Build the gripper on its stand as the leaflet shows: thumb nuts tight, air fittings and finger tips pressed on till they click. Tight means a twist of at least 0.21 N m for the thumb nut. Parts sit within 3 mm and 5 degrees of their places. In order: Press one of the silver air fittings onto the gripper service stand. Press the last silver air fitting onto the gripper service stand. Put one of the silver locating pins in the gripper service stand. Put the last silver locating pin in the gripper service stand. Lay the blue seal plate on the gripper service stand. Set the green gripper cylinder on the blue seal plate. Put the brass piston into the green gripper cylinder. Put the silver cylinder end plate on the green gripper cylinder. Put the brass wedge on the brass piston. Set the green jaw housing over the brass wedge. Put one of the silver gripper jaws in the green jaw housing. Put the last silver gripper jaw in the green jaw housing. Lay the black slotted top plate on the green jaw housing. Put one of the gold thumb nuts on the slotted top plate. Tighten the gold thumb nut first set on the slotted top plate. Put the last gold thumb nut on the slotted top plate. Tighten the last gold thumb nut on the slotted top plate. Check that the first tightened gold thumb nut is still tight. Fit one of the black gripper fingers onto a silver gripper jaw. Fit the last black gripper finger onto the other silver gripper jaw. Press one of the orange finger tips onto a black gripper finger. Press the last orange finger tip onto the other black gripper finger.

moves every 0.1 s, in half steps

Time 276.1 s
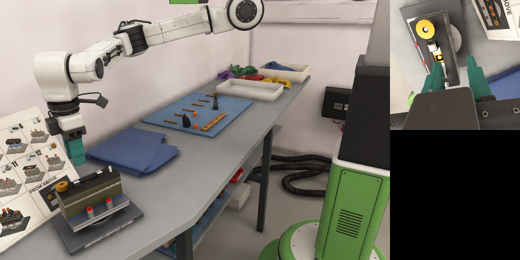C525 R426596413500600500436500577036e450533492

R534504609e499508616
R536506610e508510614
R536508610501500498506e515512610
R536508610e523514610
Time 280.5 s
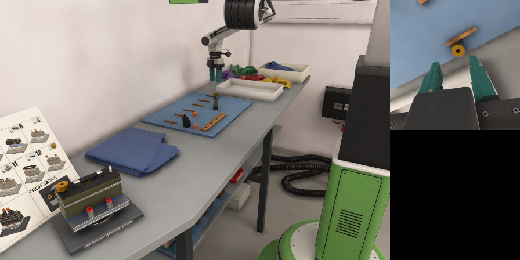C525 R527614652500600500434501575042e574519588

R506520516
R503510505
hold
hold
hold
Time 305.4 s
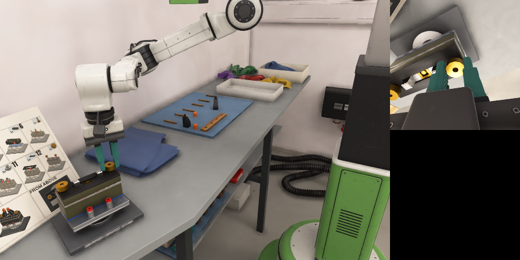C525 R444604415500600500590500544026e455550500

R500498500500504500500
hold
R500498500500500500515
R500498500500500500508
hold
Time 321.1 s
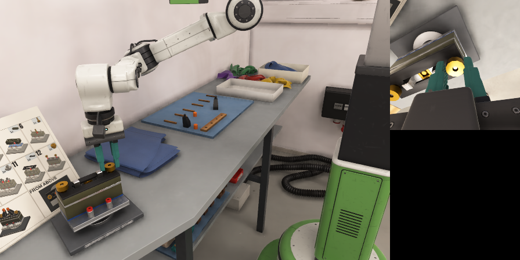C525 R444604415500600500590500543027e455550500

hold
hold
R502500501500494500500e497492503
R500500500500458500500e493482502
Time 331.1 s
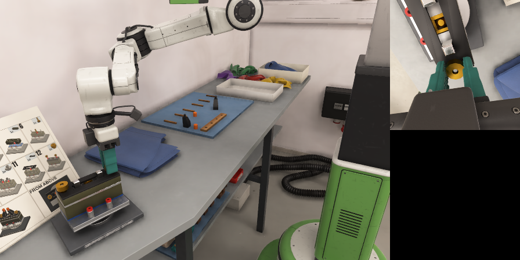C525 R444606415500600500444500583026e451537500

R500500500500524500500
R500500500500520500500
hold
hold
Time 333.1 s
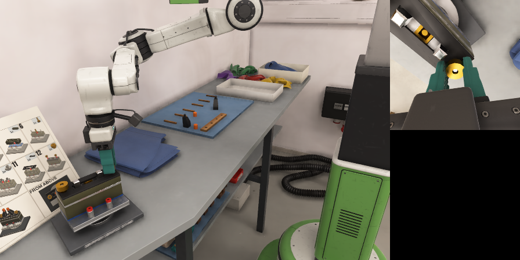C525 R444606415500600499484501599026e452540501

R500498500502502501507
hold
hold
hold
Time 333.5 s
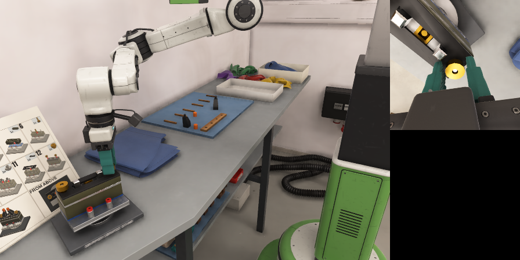C525 R443606415500600500484500599032e452540500

R500500500
R500500500500494500500
R500500500500470500500
R500500500500444500500
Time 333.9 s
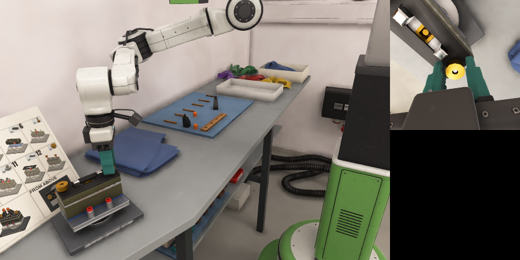C525 R443606415500600500476500597033e452540500

R500500500500430500500e495480503
R502498501500432500500
R502498501500456500500
hold
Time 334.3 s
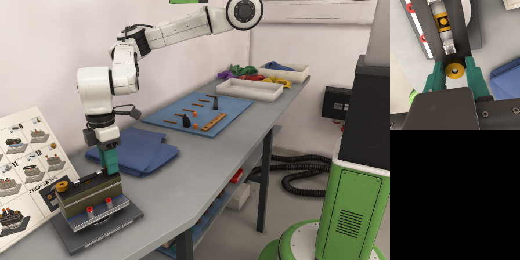C525 R444606415500600500437500577033e451537500

hold
R500500500500500500468
hold
hold
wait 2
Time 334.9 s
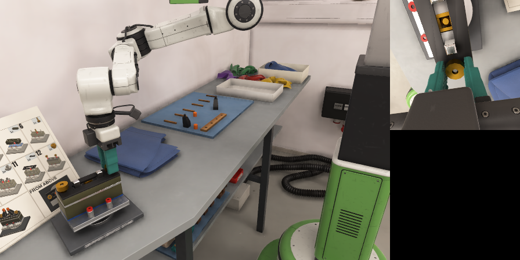C525 R444606415500600500435500576028e451537500

hold
R500498500500504500500
R500498500500518500500
R500498500500532500500
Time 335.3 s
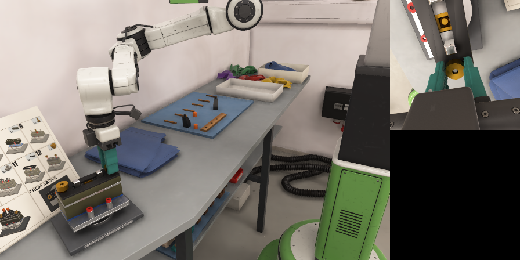C525 R444606415500600500439500579028e451537500

R500498500500526500500
hold
hold
R499500502500510500500e498494499
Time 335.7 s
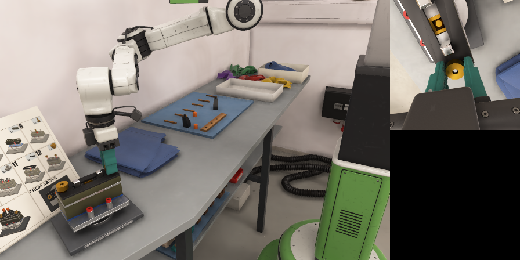C525 R444606415500600500448500586027e451538500

R499500502500518500500
R499500502500516500500
hold
hold
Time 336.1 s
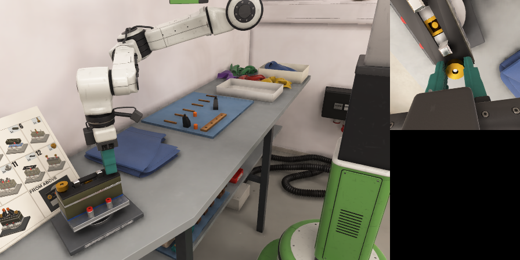C525 R444606415500600500456500590027e451538500

R500498500500500500514
R500498500500500500508
hold
hold
hold
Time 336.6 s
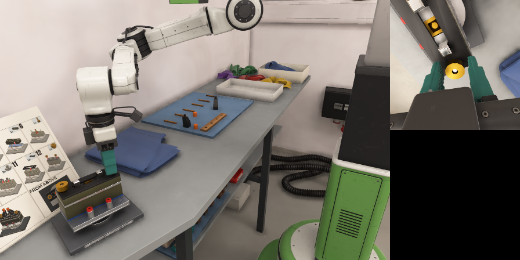C525 R443606415500600500456500590036e451538500

R500500500
R500498500
R500490500
R500478500
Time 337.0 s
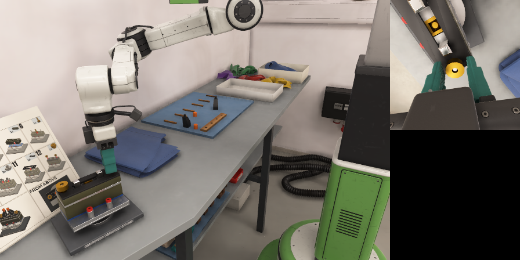C525 R443604415500600500456500590035e451537501

R492472492500496500500
R480472482500492500500
R462482465500484500500
R445492450500476500500
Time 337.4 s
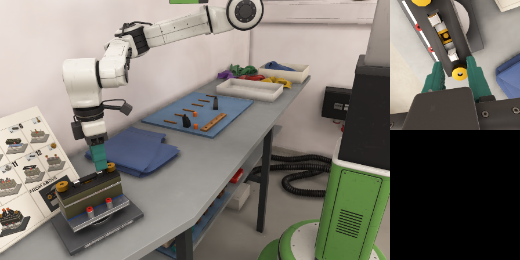C525 R437600410500600500448500586035e450534496

R436500441500472500500e504482426
R432500440500472500500e508482417
R436500445499474502500e512484420
R447504452499478502500
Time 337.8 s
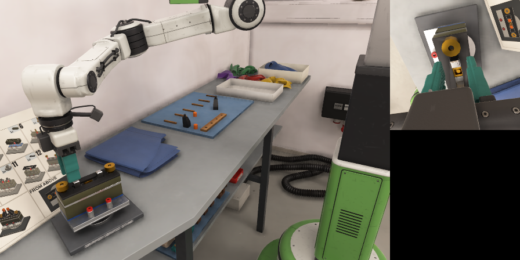C525 R424600398501600500433500574035e452531480

R467514470499486502500
R483524485499492502500
R495526496
R501522498
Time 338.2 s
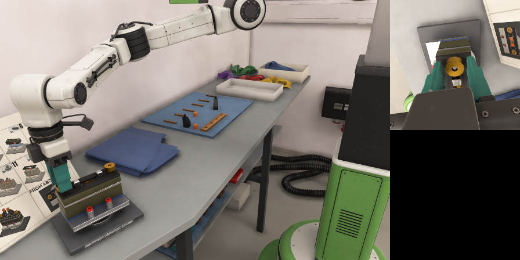C525 R420605395500600500429500570035e455532472

R500512500
hold
hold
R500500500500500500465
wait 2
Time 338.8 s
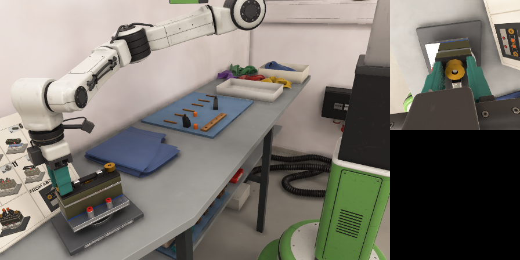C525 R420606394500600500429500570035e455533472

hold
hold
hold
R499498502
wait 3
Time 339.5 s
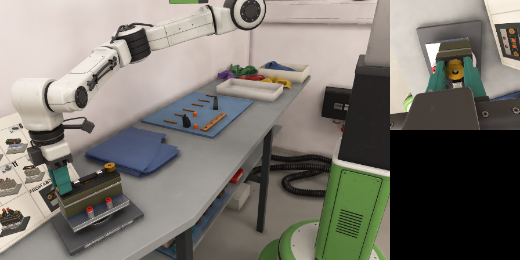C525 R420606394500600500429500570027e455534472

R499498502500508500500
R499498502500516500500
hold
R499498502500506500500
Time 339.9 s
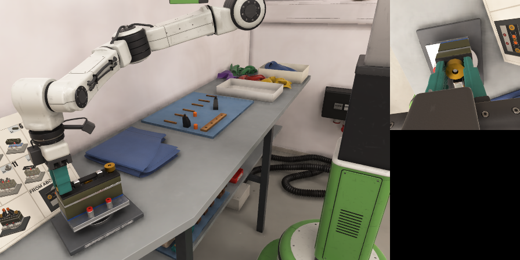C525 R420606394500600500433500575027e455534472

hold
hold
R499498502500510500500
R499498502500516500500
R498498499500514500500
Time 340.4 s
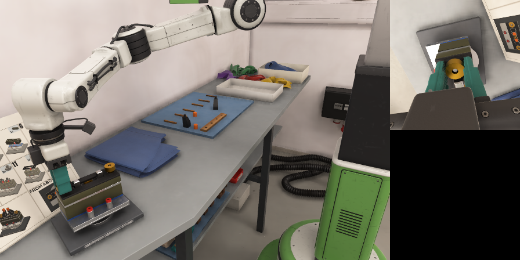C525 R421606395500600500437500578027e455534473

hold
hold
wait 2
R498498501499504502500
hold
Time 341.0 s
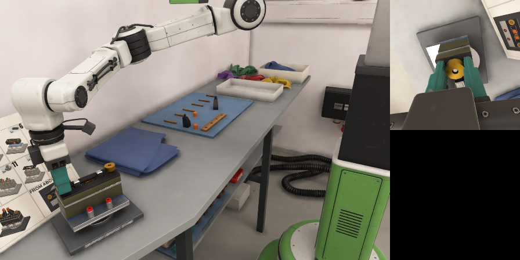C525 R421606395500600500440500580027e455534472

R498498501500504500500
hold
R498498501500504500500
hold
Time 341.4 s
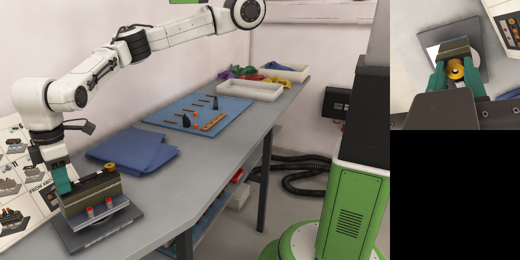C525 R421606394501600500441501581027e455534472

hold
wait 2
R498498501500504500515
R498498501500502500509
hold
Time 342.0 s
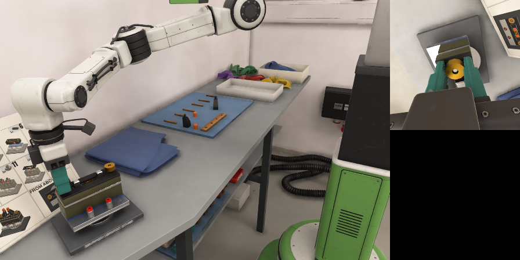C525 R420606394501600500442501581027e455534472

hold
hold
R502500499
R502492499
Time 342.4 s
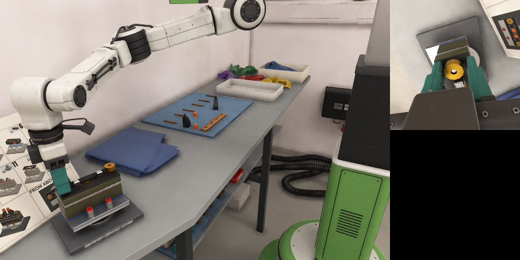C525 R420606395501600500442501581036e455534473

R502480499
R504464509e489474518
R508452523500498500500e484472537
R515456550500494500500e478480564
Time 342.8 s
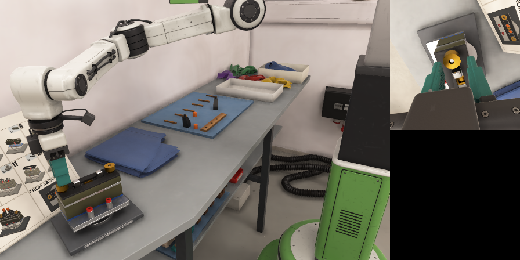C525 R421599397500600500442501581036e453530476

R526474580500492500500e477490597
R532488600500490500500
R539500608500488500500
R538506610502486499500e500506618
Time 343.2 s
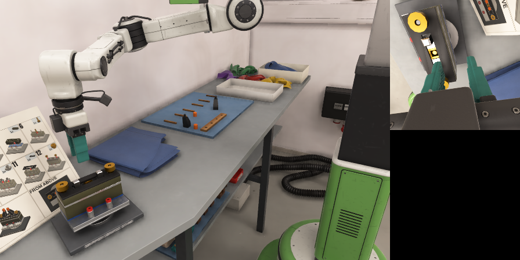C525 R427595416499600499436500577036e449530500

R537506612502486499500e506502612
R538506610501488498505e515504612
R538508610501488498500e522504610
R536506610501488498500e528500607
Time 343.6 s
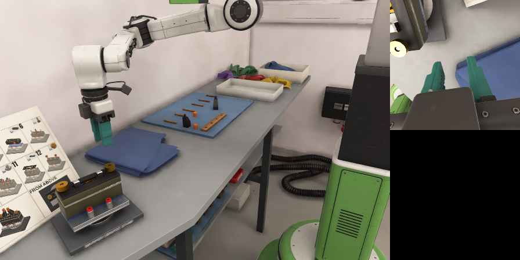C525 R435597439500600500429500570037e452531524

R536506610501488498500e535500605
R536506610500488500500e543498605
R536506610502486501500e550494605
R538506610502486499500e556494598
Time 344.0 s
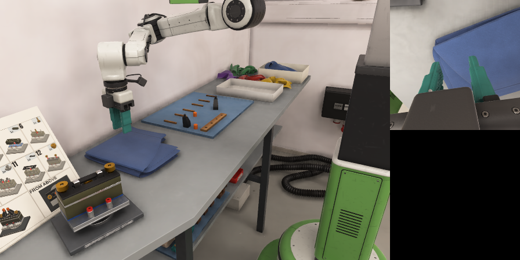C525 R443598463499600500423500563041e462530547

R536506610501488498500e565492597
R537506608501488498500e571488594
R537506608500488500500e579484590
R537506608500488500500e586480586
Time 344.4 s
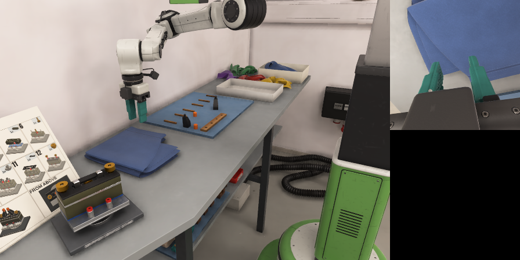C525 R451599486500600500417500556041e477528567

R536504610500488500500
R536504610502488499500
R537506608502488499500
R537506608500488500500
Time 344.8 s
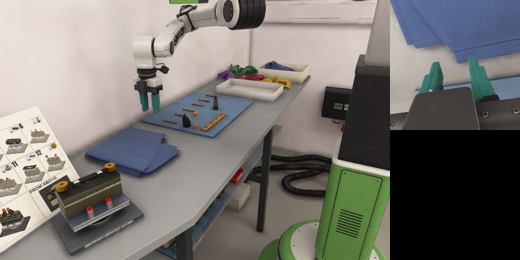C525 R459601509500600500412500548041e498523583

R537504608500488500500e610462551
R537504608500488500500
R539506608500488500500
R543506607500488500500
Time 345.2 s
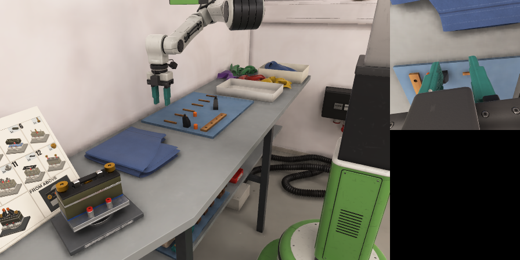C525 R467602532500600499408500540041e523516592

R548506605502488499500
R556504598502488501500e602458505
R566506593500488500500
R573506589500488500500
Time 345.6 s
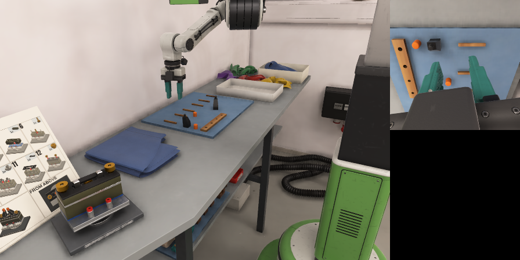C525 R479603554500600500405500531041e546508594

R577506583500488500500
R577506582500488500500
R579506582500488500500
R579506582502488501500e574460473
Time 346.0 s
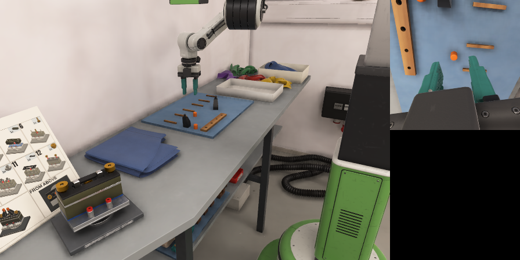C525 R495605572500600499403500523041e567501590

R580506580502486501500e568462471
R579506582501486498500e573486470
R581508583501488498500e577504467
R576512577500490500500
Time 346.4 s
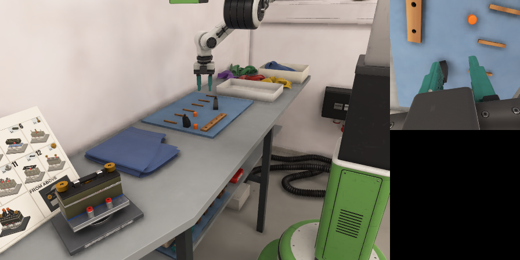C525 R513606589500600500401500513041e582497583

R570518571500490500500
R553524554500492500500
R533526530500494500500
R513518512
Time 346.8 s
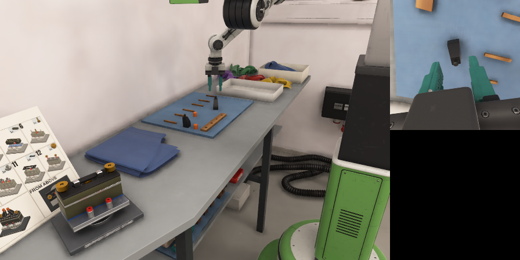C525 R524611600500600499400500507041e588499580

R503508505
hold
hold
hold
hold
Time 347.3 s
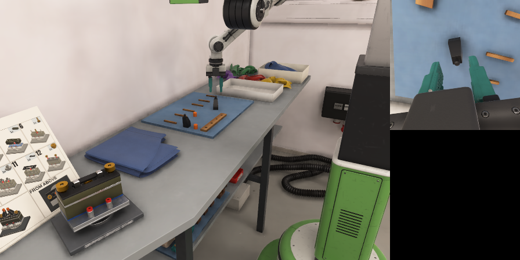C525 R525612601500600500400500507041e588499580

R500510500500502500500
R498522499500504500500
R498538499500504500500e510552501
R498552499e515574498
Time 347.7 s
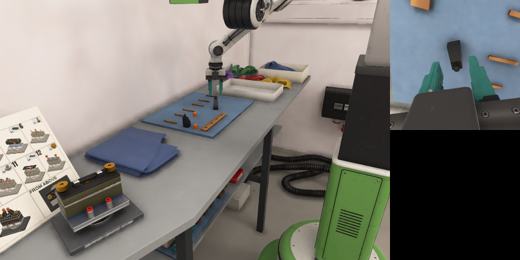C525 R524618601500600499400500509041e589505581

R501560498502502501500
R500560500e505568497
R500556500e509576490
R500550500e505564491
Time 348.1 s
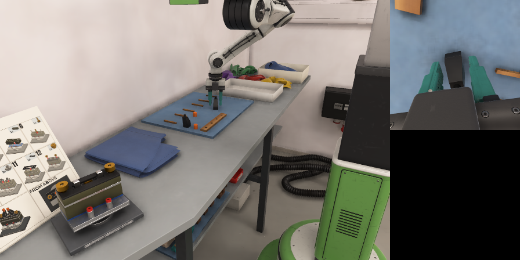C525 R524631601500600500400500510041e591521580

R502534501
R501524498
R500510500500500500500
hold
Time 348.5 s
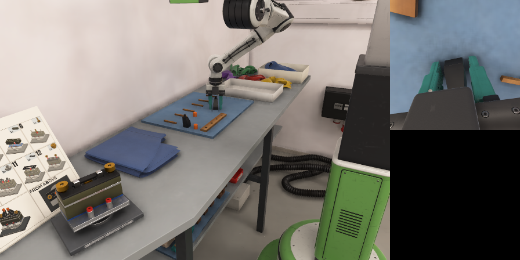C525 R524635601500600500400500510041e591526579

hold
R500498500500500500460
hold
hold
hold
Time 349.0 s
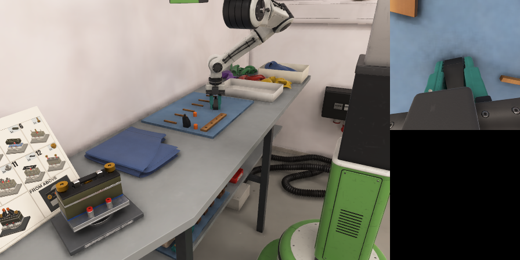C525 R524635601500600500400500510028e590526579

hold
hold
R500498500
R500488500
R500476500
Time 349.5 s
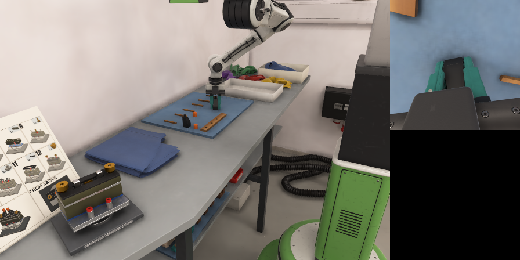C525 R524634601500600500400500510028e591525579

R501458498
R501444498
R500432500
R500428500
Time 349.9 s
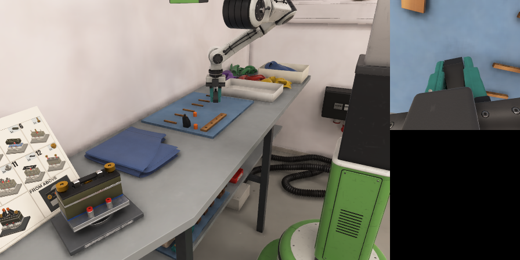C525 R524623601500600500400500510028e593517579

R500444500
R500464500
R500484500
hold
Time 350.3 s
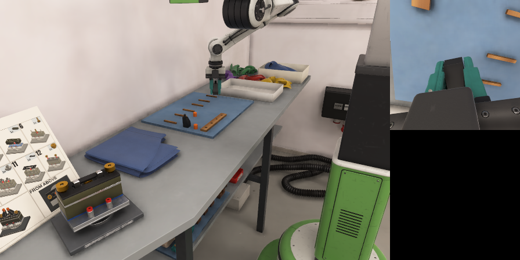C525 R524615601500600500400500510028e594510578

hold
hold
R500498500
R498496499
R493490494
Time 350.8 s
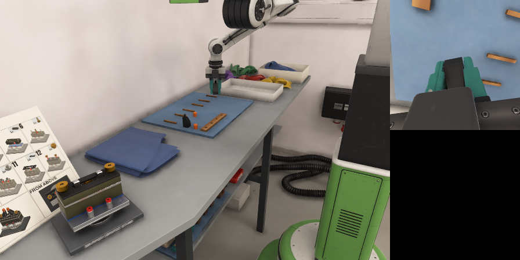C525 R524614601500600500400500510028e594510578

R485482486500502500500
R466478466500506500500
R445478443500508500500
R430482429500508500500
